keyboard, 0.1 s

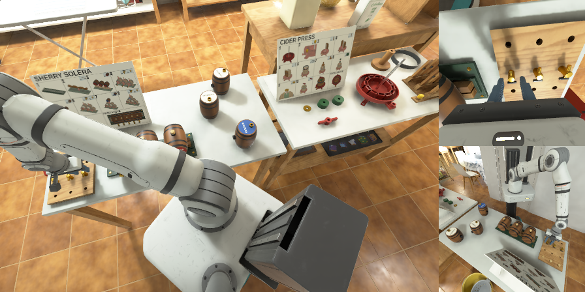R -591 781 312, -6 98 20, -96 0 -27, 34. Base. Head -55 61. Camera 833, 0 87 49, 100 0 0

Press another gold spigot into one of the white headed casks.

-
